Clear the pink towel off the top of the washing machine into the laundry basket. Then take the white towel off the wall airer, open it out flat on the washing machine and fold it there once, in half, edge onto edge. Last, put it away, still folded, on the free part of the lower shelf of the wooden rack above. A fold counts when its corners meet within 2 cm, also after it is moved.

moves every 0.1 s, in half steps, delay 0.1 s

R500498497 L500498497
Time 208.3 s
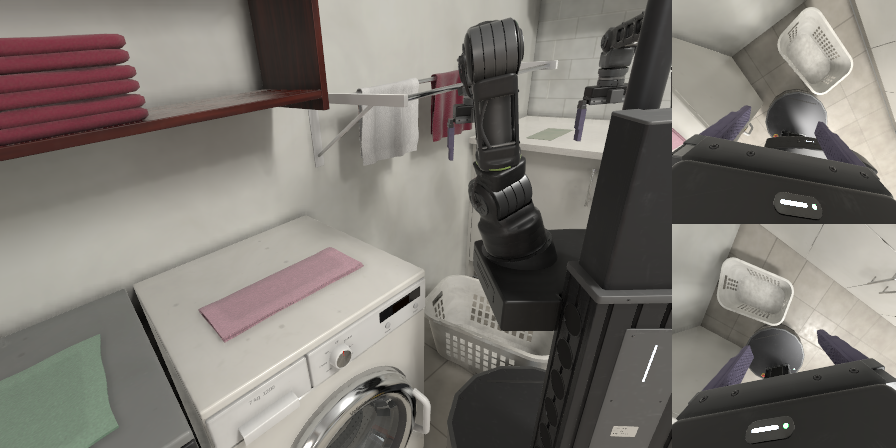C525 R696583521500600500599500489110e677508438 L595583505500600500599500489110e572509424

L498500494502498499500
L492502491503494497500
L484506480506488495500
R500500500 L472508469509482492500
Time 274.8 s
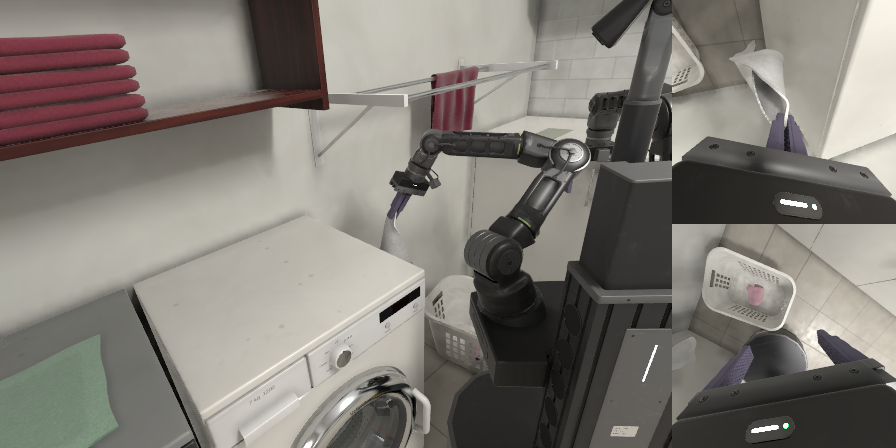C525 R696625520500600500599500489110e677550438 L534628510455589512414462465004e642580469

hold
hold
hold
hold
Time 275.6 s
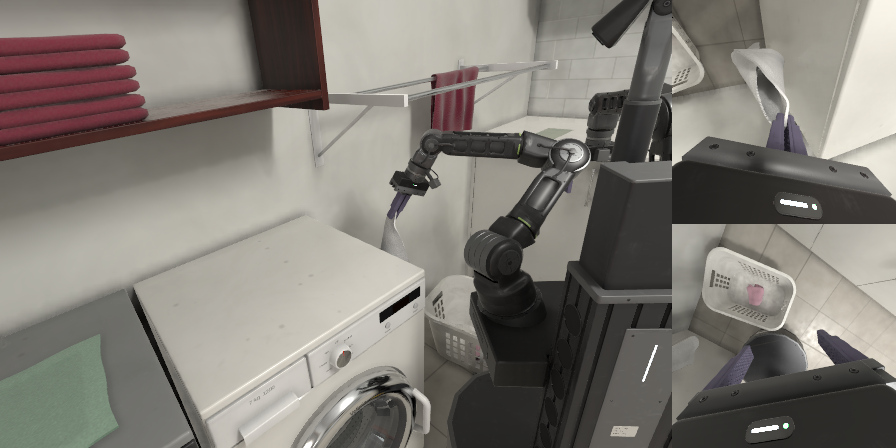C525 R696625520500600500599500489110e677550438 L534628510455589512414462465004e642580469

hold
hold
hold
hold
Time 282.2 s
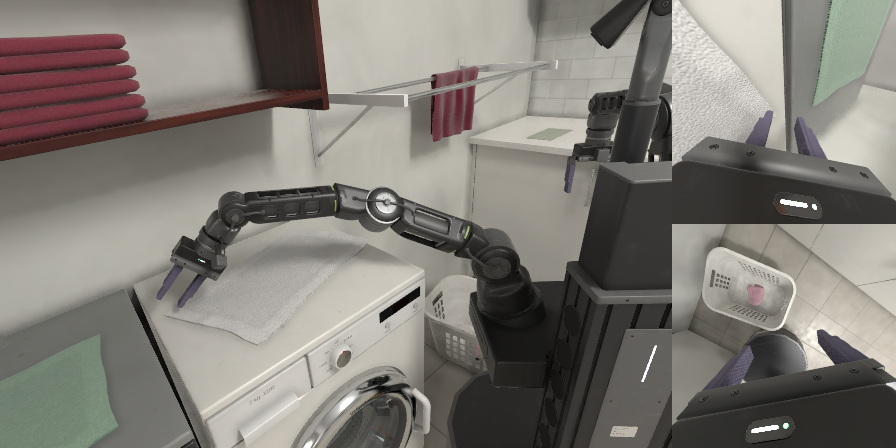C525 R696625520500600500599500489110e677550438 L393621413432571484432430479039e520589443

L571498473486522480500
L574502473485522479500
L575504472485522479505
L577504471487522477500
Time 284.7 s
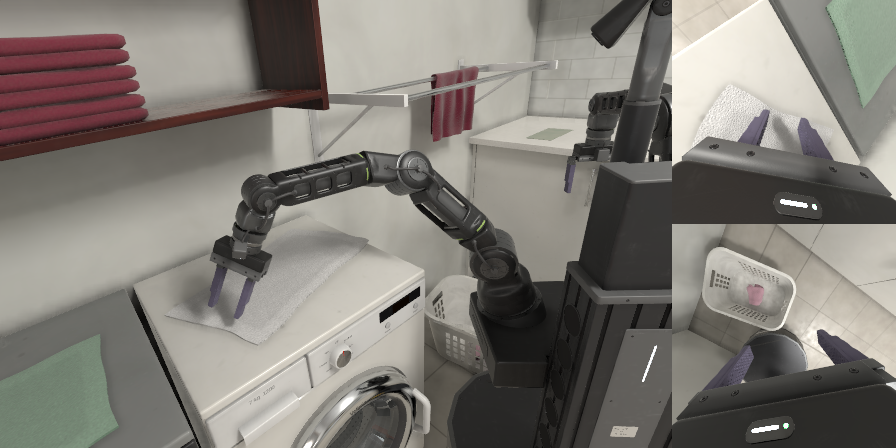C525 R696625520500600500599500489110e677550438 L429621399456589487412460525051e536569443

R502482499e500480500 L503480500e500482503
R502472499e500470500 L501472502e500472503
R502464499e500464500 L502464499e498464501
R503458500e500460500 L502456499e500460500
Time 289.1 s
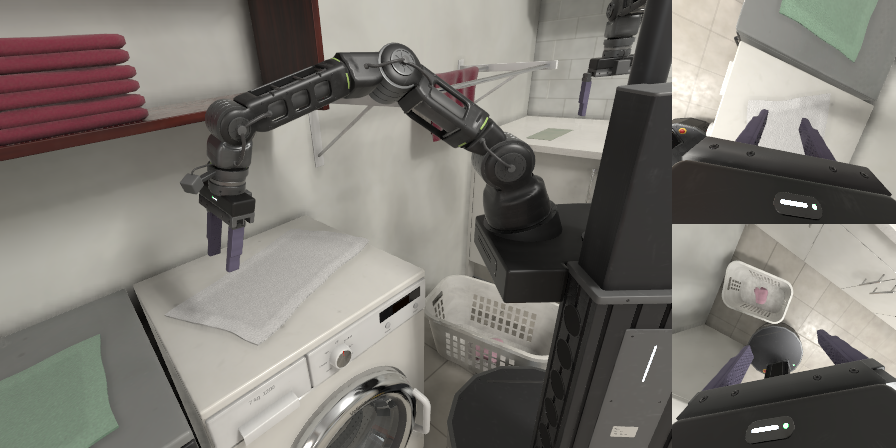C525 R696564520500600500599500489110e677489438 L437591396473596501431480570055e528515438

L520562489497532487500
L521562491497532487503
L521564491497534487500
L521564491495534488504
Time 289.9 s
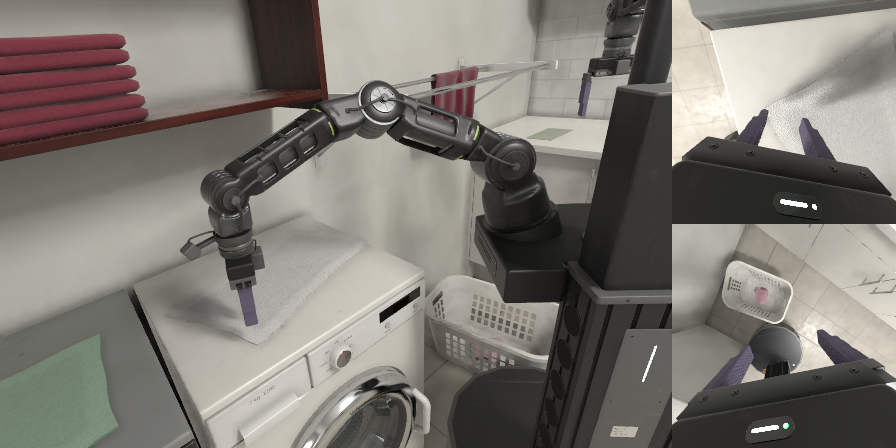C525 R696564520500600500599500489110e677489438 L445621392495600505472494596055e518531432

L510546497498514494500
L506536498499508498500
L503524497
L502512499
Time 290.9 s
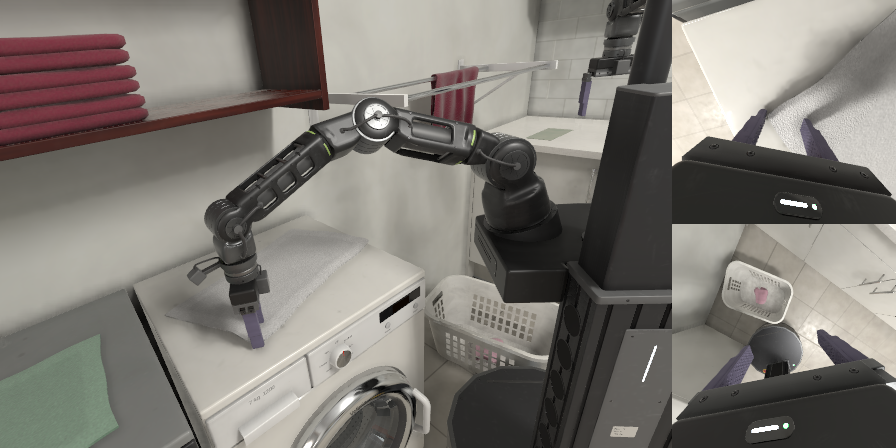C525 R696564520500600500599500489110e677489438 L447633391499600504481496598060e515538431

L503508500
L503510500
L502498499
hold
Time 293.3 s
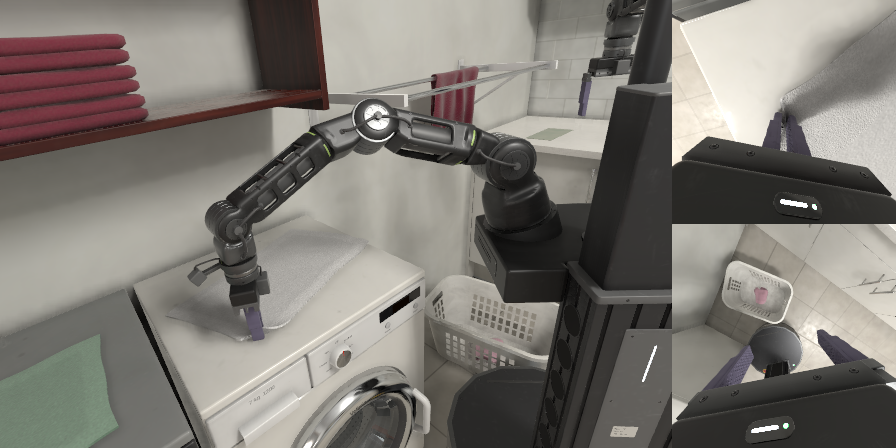C525 R696564520500600500599500489110e677489438 L447633391499600504482496598007e515538431

hold
hold
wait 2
L503500500500500500490
hold
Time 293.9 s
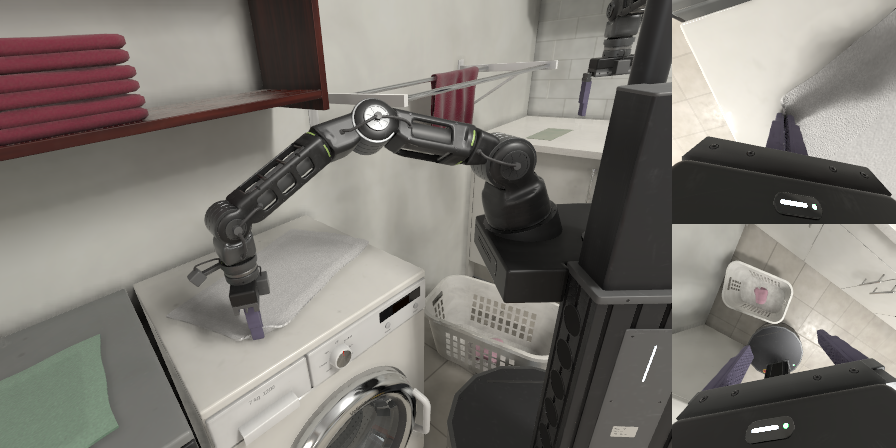C525 R696564520500600500599500489110e677489438 L447633391499600504482496598004e515538431

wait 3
L504492502
L508480506500504503500
L510462512500508503500
L515444519500510503500
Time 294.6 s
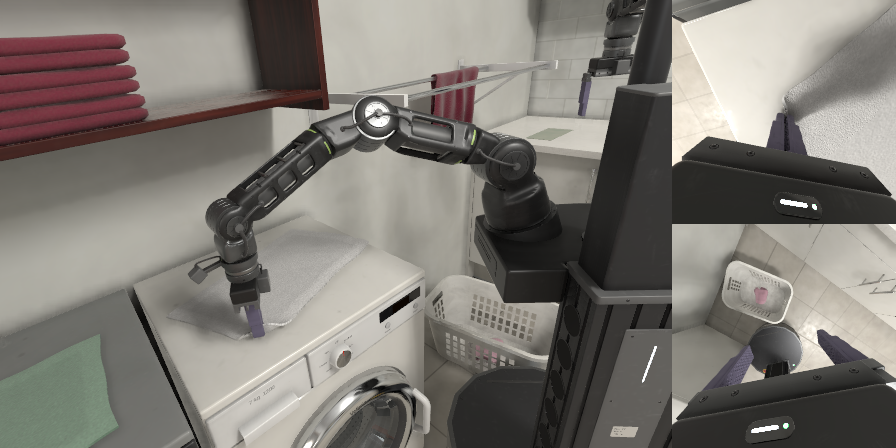C525 R696564520500600500599500489110e677489438 L447632392499600504483496598004e516536432

L519432523500514503500
L522426526498516504500
L524426532500520503500
L528428537500522503500
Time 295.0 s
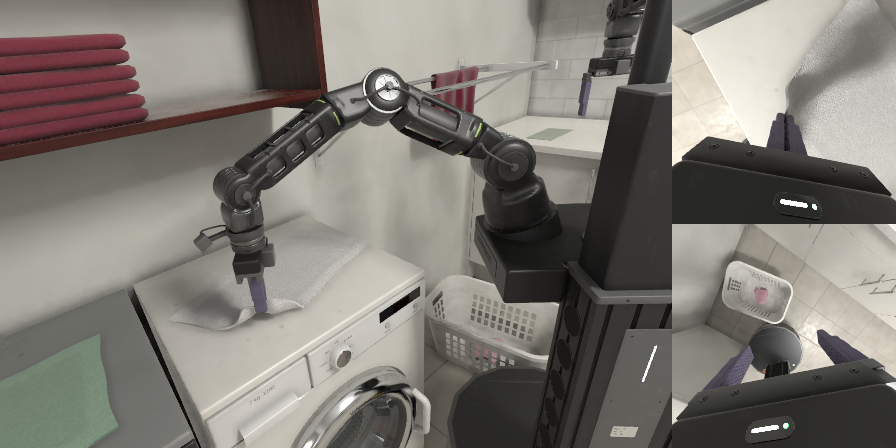C525 R696564520500600500599500489110e677489438 L451616398495600504495496600004e525520437

L530432540500526503500
L531434542501528502500
L534436545503528503500
L536440548503528503500
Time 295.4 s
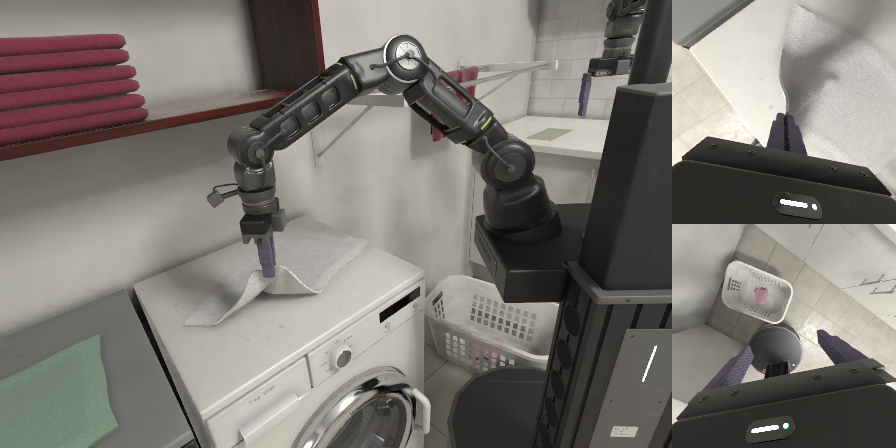C525 R696564520500600500599500489110e677489438 L457602406494600504512496599004e533510440

L539448551503530503500
L541456557503532503500
L543462563501532502500
L546468563501534502500
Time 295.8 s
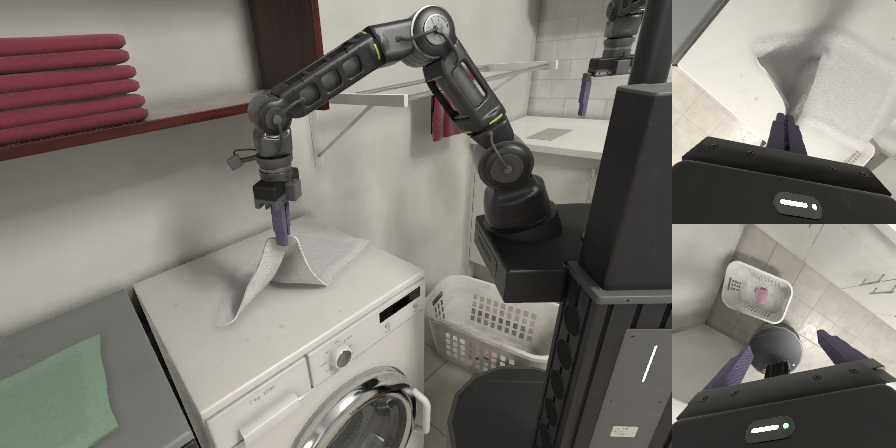C525 R696564520500600500599500489110e677489438 L465591417492599508535496594004e547499440

L546476566504534502500
L546482566504534502500
L546492566504534505500
L544502567504534505500
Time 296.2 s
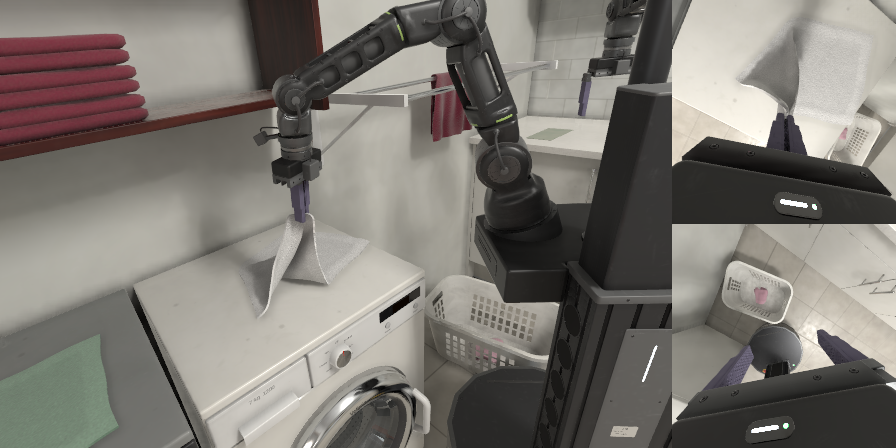C525 R696564520500600500599500489110e677489438 L475586432492599511557495582004e560493437

L544514567504534505500
L542522567504534507500
L542528567504532507500
L541532562502532506500
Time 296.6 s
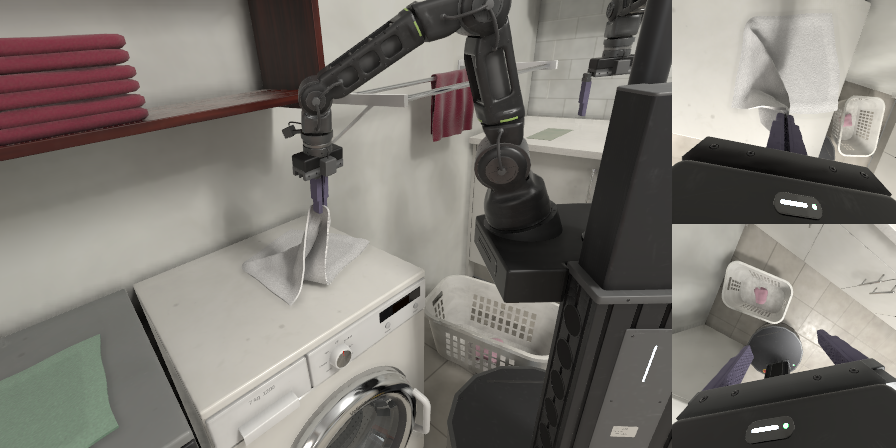C525 R696564520500600500599500489110e677489438 L484589447491598516577497564004e569490434

L537538558501530504500
L533546556499530506500
L531556550498528504500
L528560547498526504500
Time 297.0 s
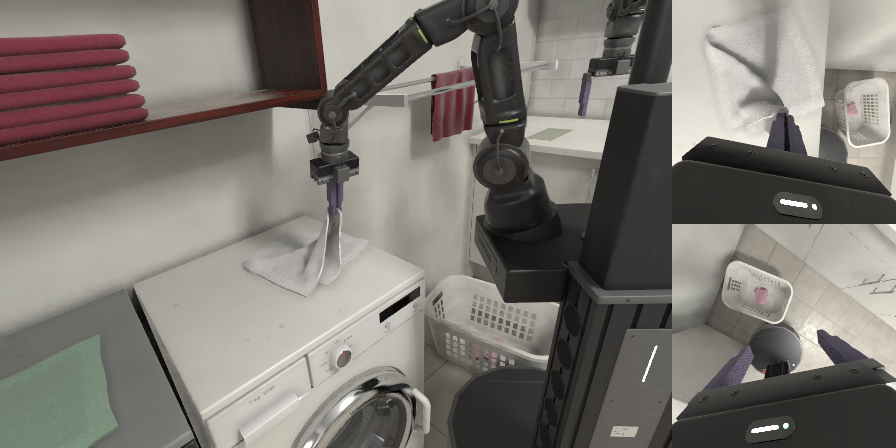C525 R696564520500600500599500489110e677489438 L492598461491598518590500544004e571490433

L525560544497526503500
L526558541497524503500
L522556536496518501500
L518554532496512498500
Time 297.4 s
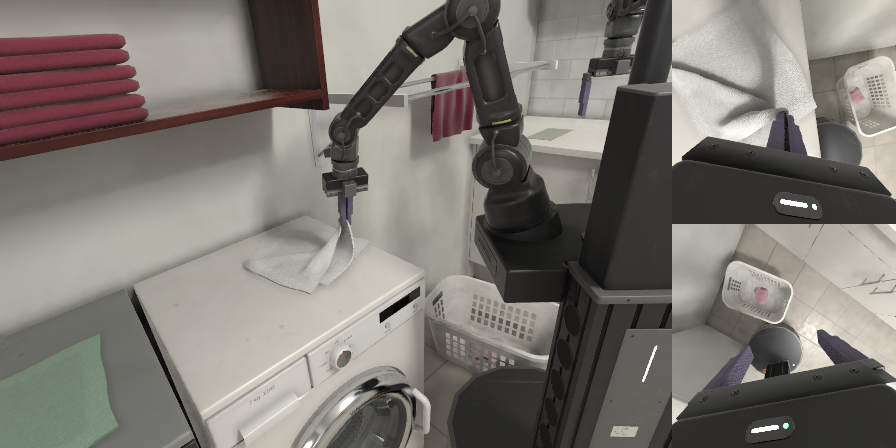C525 R696564520500600500599500489110e677489438 L498612471492598517596503526004e564491436

L517552527497508497500
L515546524497504497500
L512540518496502495500
L509534514495502497500
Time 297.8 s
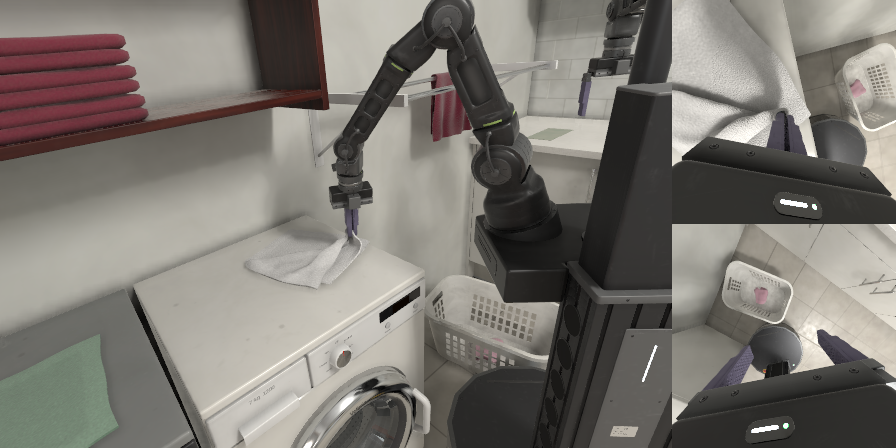C525 R696564520500600500599500489110e677489438 L501624478496599515598502520004e556494442

L508524509
L505514506
hold
L503500500
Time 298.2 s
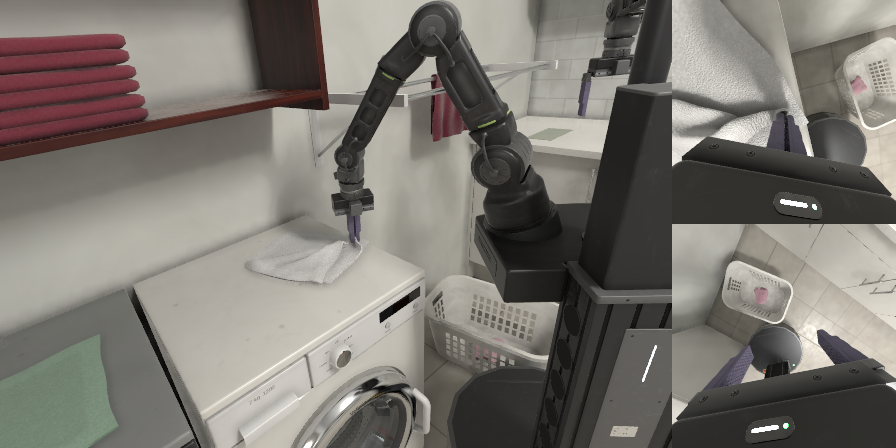C525 R696564521500600500599500489110e677489438 L502630480497599512598501519004e552497446

hold
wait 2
L504498499500502497510
L506498501
L508498501500500500500
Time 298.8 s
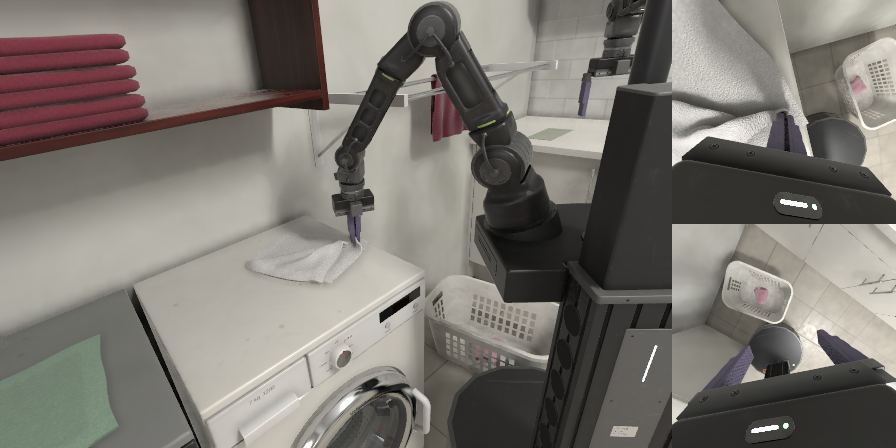C525 R696564520500600500599500489110e677489438 L503630480498599512598499519004e551497446

L511498501500500500522
L516500500
L516500500500500500520
L514490501500496500500
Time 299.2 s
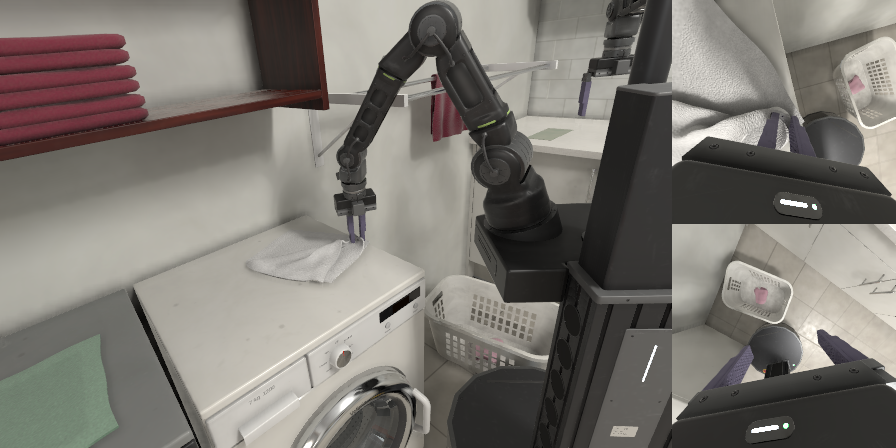C525 R696564520500600500599500489110e677489438 L505630481498599512598499519024e552497446

L513478500502492499506
L507464496502484499500
L499456493503476497500
L491460486502470496500
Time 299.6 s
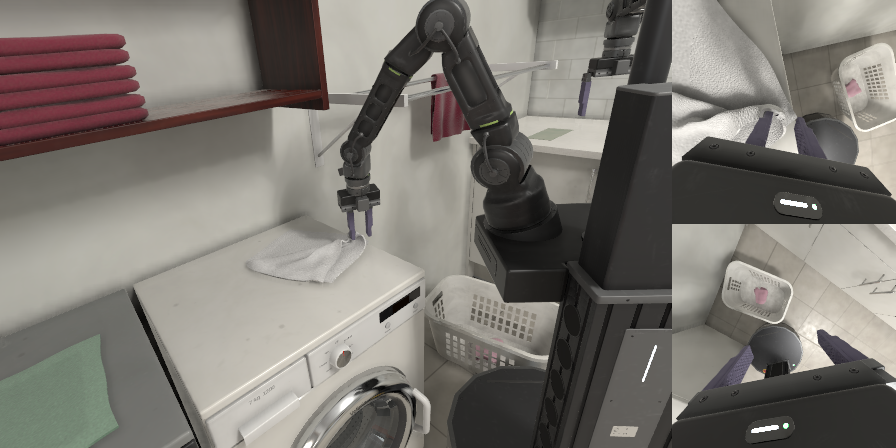C525 R696564521500600500599500489110e677489438 L507626481498599513597499526039e556494443

L485472479500466497500
L483486473500464497500
L480496470499464496504
L477498469499464496500
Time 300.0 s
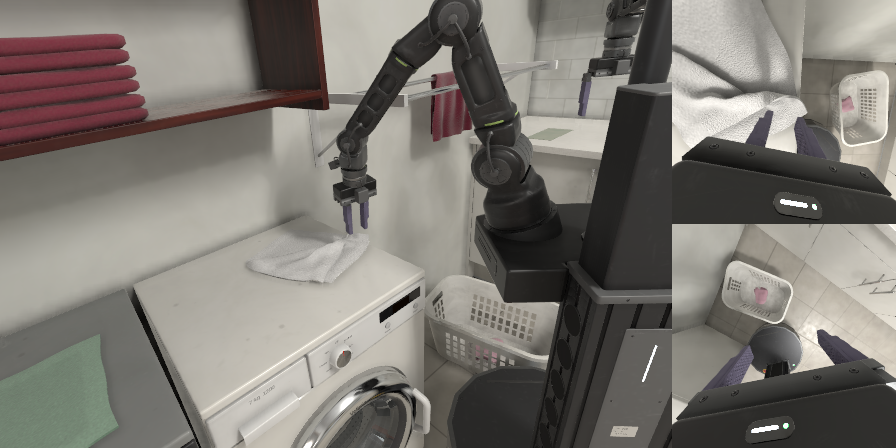C525 R696564520500600500599500489110e677489438 L504620477497599513587496549039e560493440

L479500468500464497505
L479500468499464498500
L479500468499464498500
L479500468500464497500
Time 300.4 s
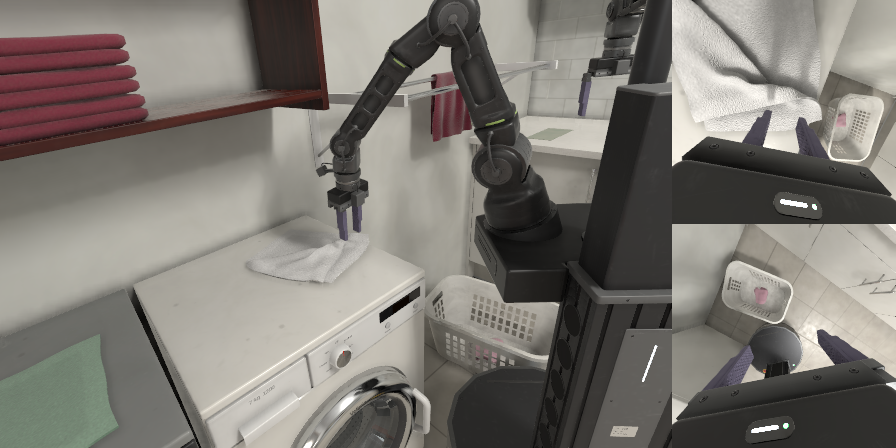C525 R696564520500600500599500489110e677489438 L499620470496599511570494572044e558493440

L479498468500464497503
L479500468497466497500
L479500468497466497500
L479500468499464498500
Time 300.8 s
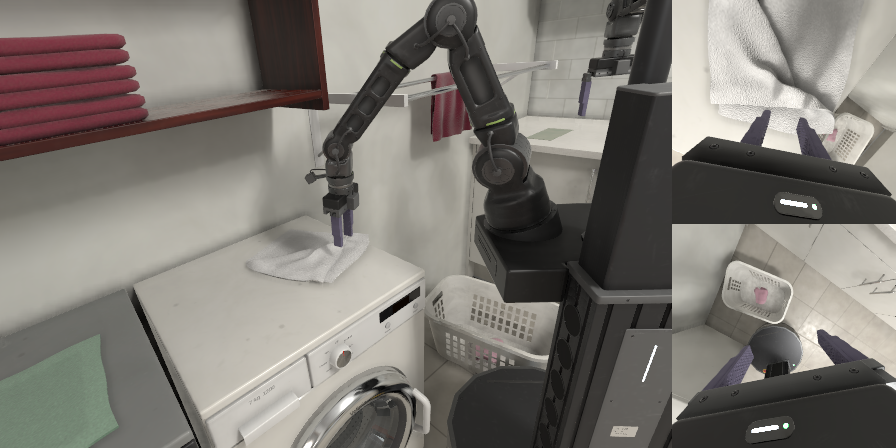C525 R696564520500600500599500489110e677489438 L494620463496599510547494588047e557494441

L479498468499464498503
L479498468500464497500
L479500468500464497500
L479500468499464498500
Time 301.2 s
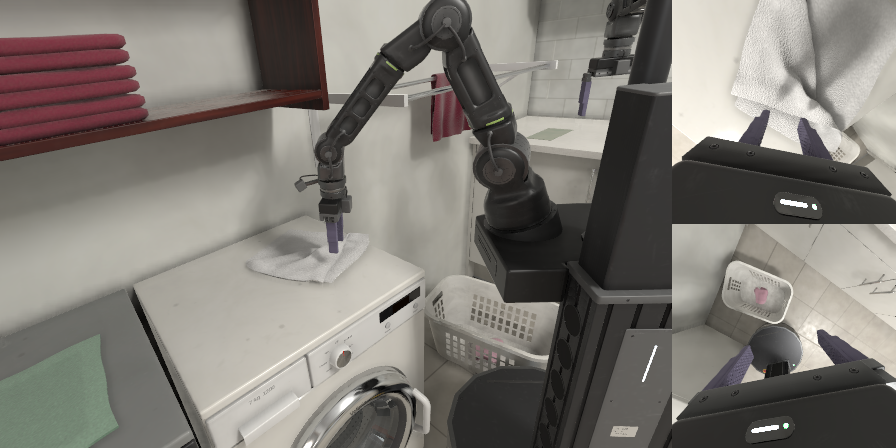C525 R696564520500600500599500489110e677489438 L489620456495600508520493598050e554495442

L480500470499464498503
L480498470500464497500
L480500470500464497500
L481502467499464498500
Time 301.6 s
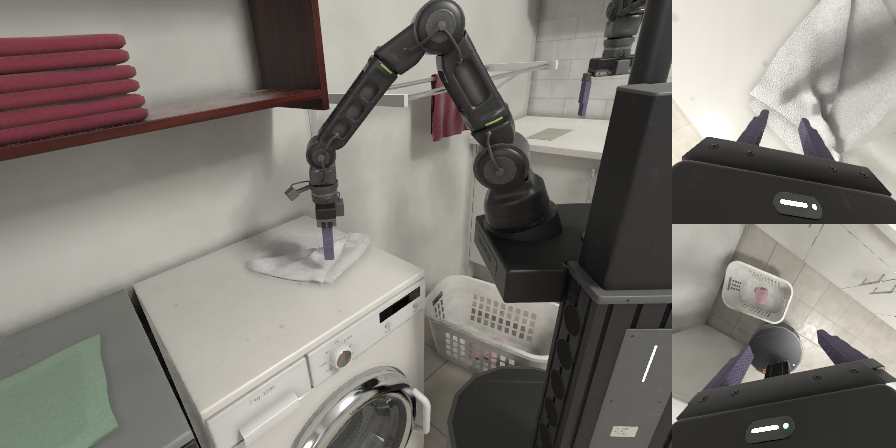C525 R696564520500600500599500489110e677489438 L484620448496600506488493599053e550497443

L481504467499466498500
L482510471500466497500
L482516471500466497500
L486520473500470497500
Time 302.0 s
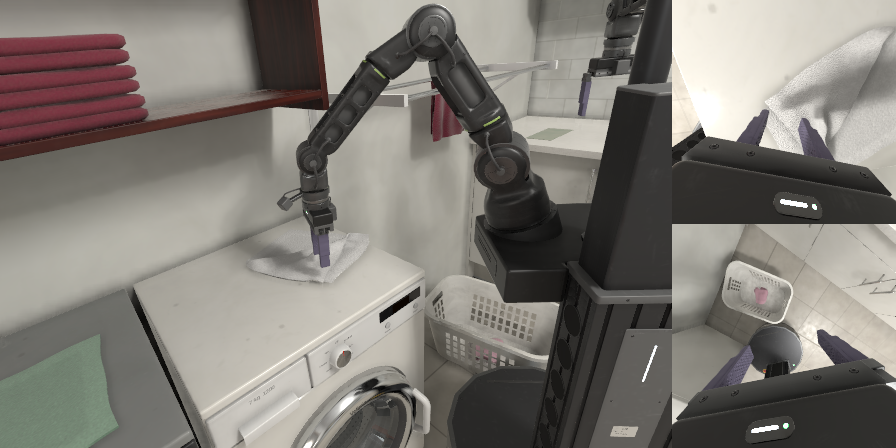C525 R696564520500600500599500489110e677489438 L480622442497600505465494594053e547500444

L489522478500474497500e476516499
L492516484500480500500
L497508490500488500500
L499502496
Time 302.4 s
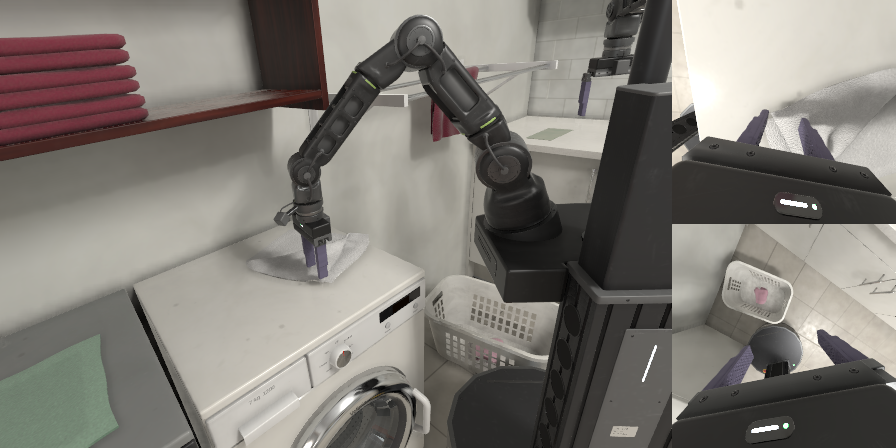C525 R696564520500600500599500489110e677489438 L476627437498600504447495584053e541503445

hold
hold
hold
L504500502500502500500
L505502503498504501500
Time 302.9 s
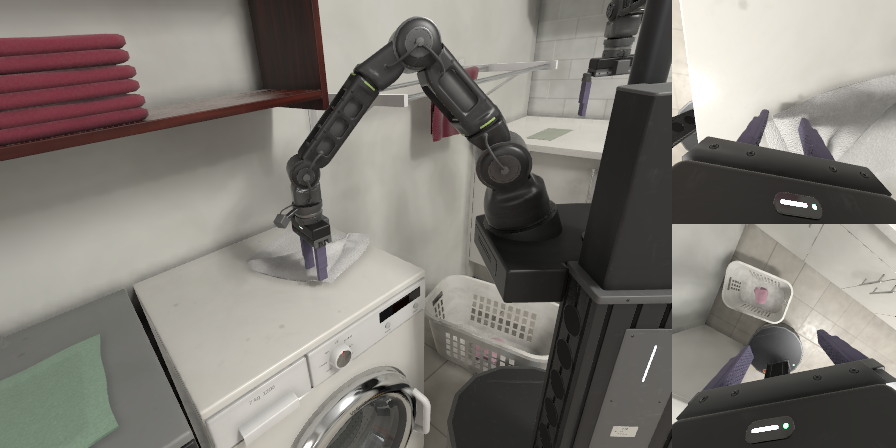C525 R696564520500600500599500489110e677489438 L476627437498600504445495583053e541504445

L508504506498510501500
L509504508499514498500
L510504510499514498500
L509506511497512500500
